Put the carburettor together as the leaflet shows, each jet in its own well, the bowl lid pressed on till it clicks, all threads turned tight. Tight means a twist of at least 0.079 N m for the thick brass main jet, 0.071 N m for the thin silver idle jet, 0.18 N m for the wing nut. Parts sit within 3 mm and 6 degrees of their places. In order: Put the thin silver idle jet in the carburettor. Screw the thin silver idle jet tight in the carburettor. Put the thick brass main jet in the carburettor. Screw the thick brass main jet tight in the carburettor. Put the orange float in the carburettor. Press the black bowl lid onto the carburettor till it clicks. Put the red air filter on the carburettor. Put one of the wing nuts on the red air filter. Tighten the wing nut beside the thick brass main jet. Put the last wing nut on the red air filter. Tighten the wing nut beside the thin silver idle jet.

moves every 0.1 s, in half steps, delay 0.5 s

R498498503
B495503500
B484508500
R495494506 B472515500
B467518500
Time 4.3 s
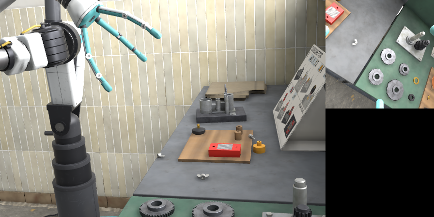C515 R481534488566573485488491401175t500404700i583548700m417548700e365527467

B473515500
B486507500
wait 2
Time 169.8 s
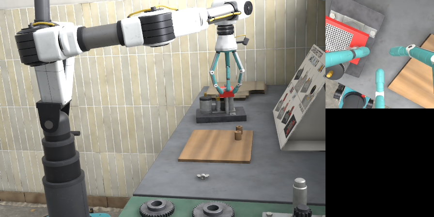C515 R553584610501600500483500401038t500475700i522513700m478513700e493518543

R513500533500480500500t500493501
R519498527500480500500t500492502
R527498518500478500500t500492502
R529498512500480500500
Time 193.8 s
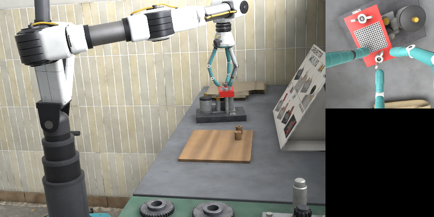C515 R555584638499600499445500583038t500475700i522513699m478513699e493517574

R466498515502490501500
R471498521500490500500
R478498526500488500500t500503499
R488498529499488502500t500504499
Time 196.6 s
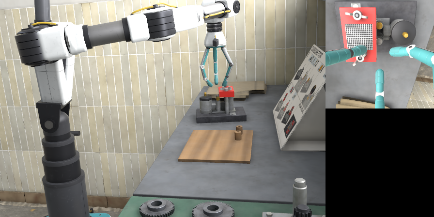C515 R546583639500600500417500556041t500469701i522513699m478513699e494517567

R530500513500488500500
R529500505500486500500t500500501
R527498491500488500500
R520498480501488498500t500494501
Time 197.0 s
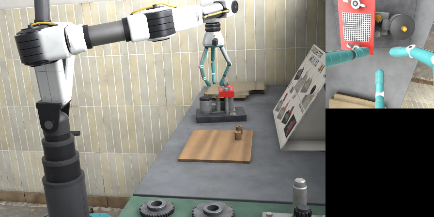C515 R546583642500600500414500551038t500475699i522513699m478513699e493517572

R513500473501490498500t500493501
R503498470500490500500t500492501
R491498468500490500500t500494501
R485498471500490500500t500495501
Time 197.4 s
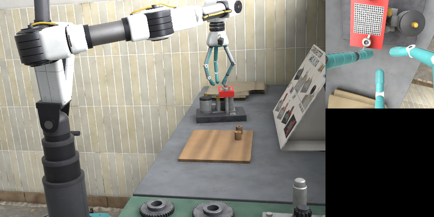C515 R551583644499600500411499545034t500481699i522513699m478513699e493517577

R486498479
R490498487500496500500
R492498497
Rt500501499
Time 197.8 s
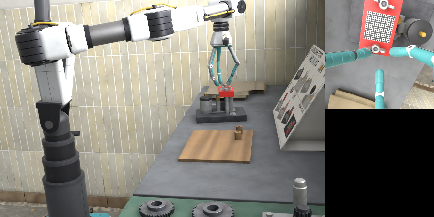C515 R553584640499600500408499540037t500476699i522513699m478513699e493517573

Rt500502499
Rt500503499
hold
Rt500504499
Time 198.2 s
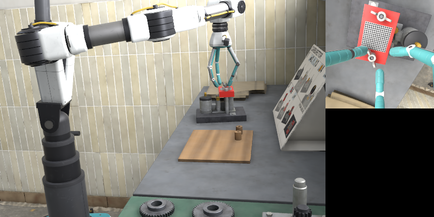C515 R552584637500600500407499536040t500471700i522513699m478513699e494517569

R488498499500498500500
R479498494498494499500t500504500
R469498494500492500500t500504500
R464498498500490500500t500505500
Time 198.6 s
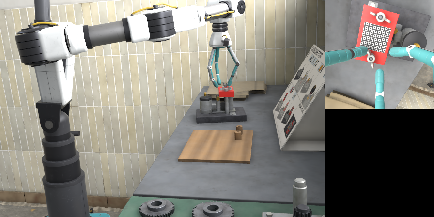C515 R552584637499600500407499536040t500472700i522513699m478513699e494517568

R466498505500490500500
R470498513500488500500t500505499
R479498521499488502500
R488498529499488502500t500504499
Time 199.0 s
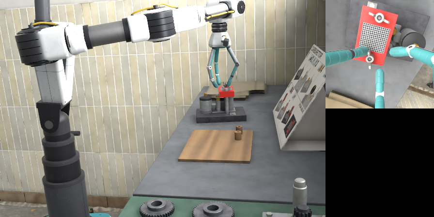C515 R550584636500600500406500535039t500473700i522513699m478513699e494517566

R499498532500490500500
R507498530500490500500
R516498525500490500500
R524498521500488500500t500499500
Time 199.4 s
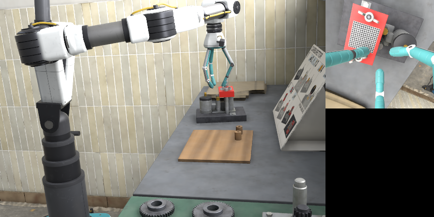C515 R546584636500600500404500529038t500475700i522513699m478513699e494517564

R529498512500488500500
R530498503500488497500t500496500
R527500491500490497500t500495501
R524500485500490497500t500493501
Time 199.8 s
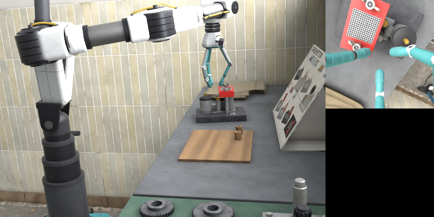C515 R545584640499600500403499523035t500478699i522513699m478513699e494517569

R515498477500490500500t500493502
R507498470500488500500t500494501
R497498468500488500500t500495501
R487500467500488500500
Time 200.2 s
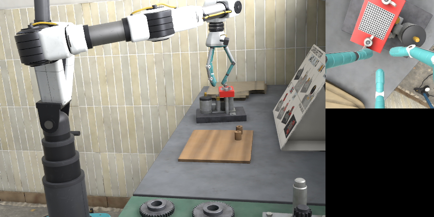C515 R550584642499600500401499517034t500480698i522513699m478513699e493517574

R479498471500490500500
R471498475500490500500t500500501
R467498485500490500500t500502500
R465498493500490500500t500504499
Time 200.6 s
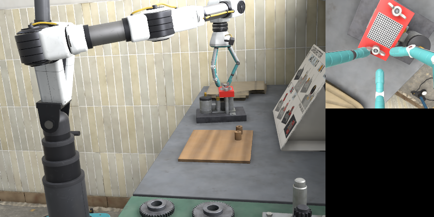C515 R553584639499600500401499511038t500474699i522513699m478513699e494517571

R466498505499490502500t500506499
R472498514499490502500t500506499
R480498523499488502500t500507499
R488498529500488500500
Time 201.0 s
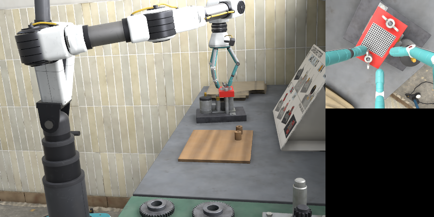C515 R550584634500600500400500505042t500469701i522513699m478513699e494517563

R499498532500488500500t500506498
R507498530500490500500t500504499
R514498531500488500500
R521498526500488500500t500499500
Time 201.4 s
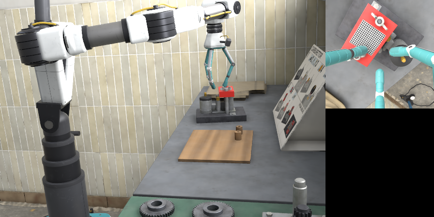C515 R546584634500600500400500499040t500471700i522513699m478513699e494517562

R526500515501488498500t500497500
R529500505501490498500t500495501
R528500493501490498500t500493502
R524498485498488499500t500492502
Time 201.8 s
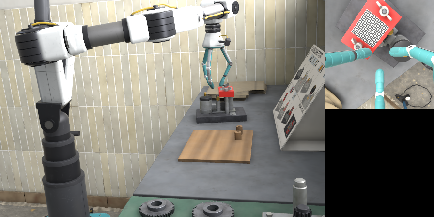C515 R545584637499600500400499494035t500479698i522513699m478513699e494517565

R517498475498488499500t500493501
R509498469498490499500t500495501
R511498478500492500500t500496501
R520498497
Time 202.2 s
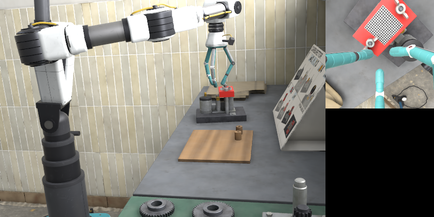C515 R549584640499600500401499487034t500480698i522513699m478513699e494518571

R518500509
R512500511t500502500
Rt500503499
hold
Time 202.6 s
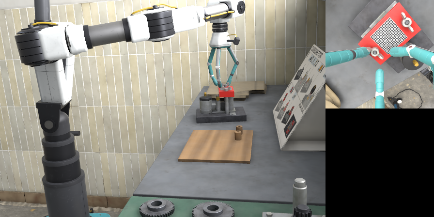C515 R552584637499600500402499481039t500473700i522513699m478513699e494518569

hold
hold
R496498505500514500500t500503500i497498500m503498500
R494498508500528500500t500504500i496497500m504498500
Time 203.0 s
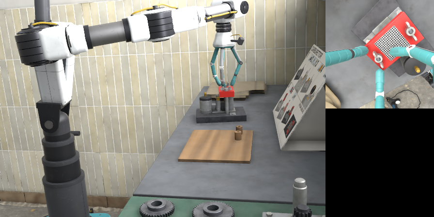C515 R555584637499600500402499479039t500472700i522513699m478513699e493518573

R493498510500538500500t500504500m504498500
R493498510498542499500t500504500i496498500m504498500
R494498511498544499500t500501500i499499500m501499500
R494496511500550500500t500505499i493496498m506496498
R498498509500572500500t500501500i499499500m501499500
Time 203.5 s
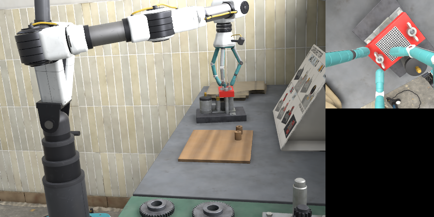C515 R556584637499600500402499482035t500476699i520512699m480512699e493518574

R502498504500596500500t500503499i495497499m505497499
R506498502500614500500t500509497i489494496m511494496
R506498502500622500500
R506498499500626500500t500503499i494497498m502499499
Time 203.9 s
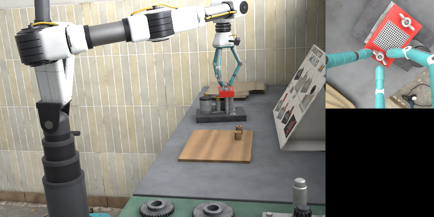C515 R555584639499600500400499506026t500480699i516509699m483510699e493518575

R506498499498628499500t500499501i496498499m496502502
R505498496498630499500t500497501i498499499m493504503
R504498495498630499500t500498501i497500499m496502502
R503498492500630500500t500498501i497500499m497502501
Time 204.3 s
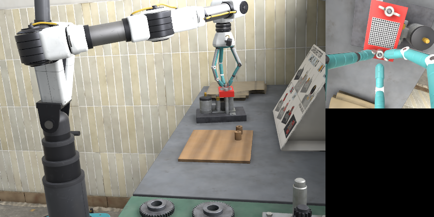C515 R556584639499600500416499555011t500487697i512507698m493504696e493518576

R500498493500626500500t500497501i497501500m497501501
R498498493500608500500m497501501
R496498495500586500500t500496501i496502500m498501501
R494498498500554500500
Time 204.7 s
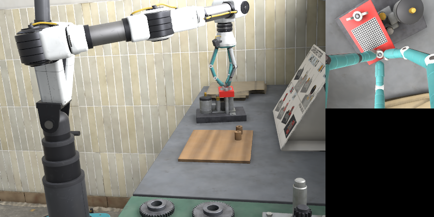C515 R557584639500600500472500596015t500486698i515506699m490506697e493518576

Rt500495501m499501500
R493498502500512500500i494503499
Rm499501500
R492498504i493503499
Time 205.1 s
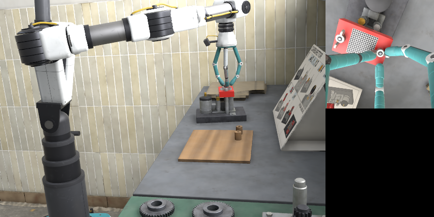C515 R558584637500600500536500593019t500486698i519506700m487507699e493517575

Rt500498501i490501498m503498499
Rt500499500i488500497m505497498
Ri487500497
Ri489501498m501499500
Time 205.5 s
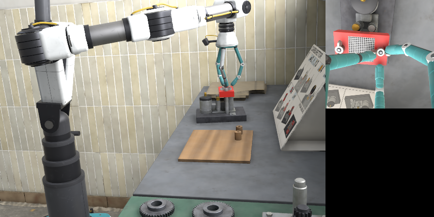C515 R558584637500600501552499585022t500486698i521505700m486508699e493517574

Rt500497501i490501499m499501501
R492496507500484500500t500496501i492502499m497502501
R491492508500454500500t500489502i499506500m491506502
R491480508500440500500t500481502i507510500m484509502
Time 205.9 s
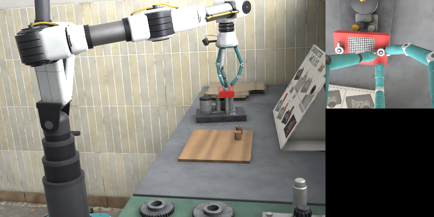C515 R558584637500600501553499585018t500487698i521505699m490506697e493517574

R489458504500446497500t500480502i510512500m484509501
R484442498503454490500t500483501i509508500m489506500
R474434491507454478500t500494500i504503500
R464436485510448467500t500499500
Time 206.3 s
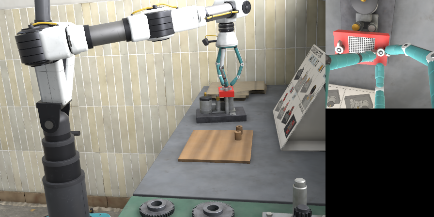C515 R558584637500600501546499589022t500485698i520506700m486508699e493517574

R453436479511438456500
R444438475509432449500
R439438474505428444500t500501500
R438438475501428440500
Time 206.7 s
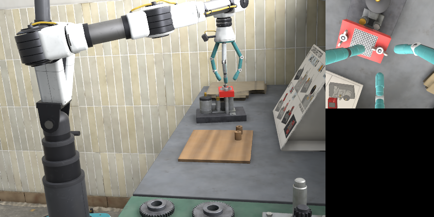C515 R557577637505600503518497598058t500463700i530518700m470517700e493513569

R439438478496430436500
R439440478490434434500
R441442478485436433500
R446450482483446439500
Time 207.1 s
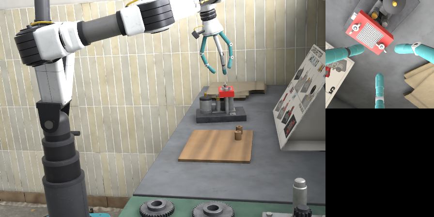C515 R551567634529595513481492598058t500464700i530517700m470518700e491508544

R464466488489464459500
hold
hold
hold
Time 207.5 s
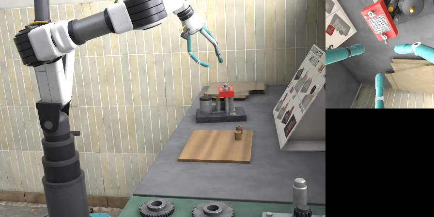C515 R544556631554580526446510584057t500465700i530517700m470518700e485503526

R496498502
hold
hold
R498498503
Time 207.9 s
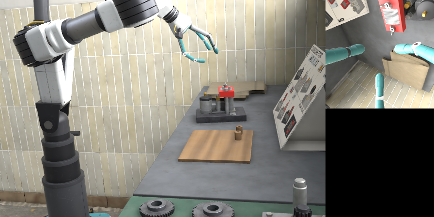C515 R540552629563571531437524574057t500465700i530517700m470518700e482501519

hold
hold
hold
hold
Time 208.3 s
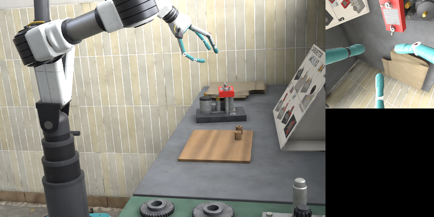C515 R540551629563571531437524573057t500465700i530517700m470518700e481501519

hold
hold
hold
hold
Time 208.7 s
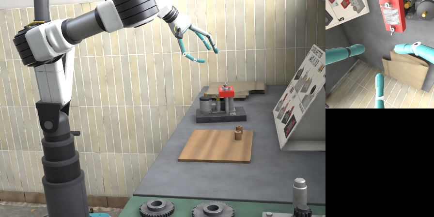C515 R540551629563571531437524573057t500465700i530517700m470518700e482501519

done
